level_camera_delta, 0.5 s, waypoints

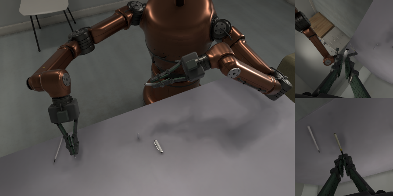R -283 770 389, 13 81 -57, 97 1 23, 4. L 31 630 602, -92 34 -20, 34 46 -82, 10. Camera 1585, 0 77 64, 100 1 0

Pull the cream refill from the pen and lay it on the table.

R498507498500502500496 L500500500500500500490
